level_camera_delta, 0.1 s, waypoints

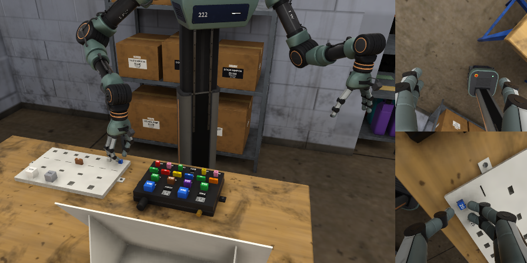R -278 646 981, -7 99 -8, -66 -11 -75, 22, tips 0 -20 146, 12 19 146, -12 19 147. L 554 474 1024, 0 100 0, -94 0 -34, 126, tips 0 75 145, 12 -74 147, -12 -74 147. Base. Camera 678, 1 48 87, 100 -1 0

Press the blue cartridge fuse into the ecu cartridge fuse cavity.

R500513500500499500486t500507500i500492501m500492500 L500500500 B500500500
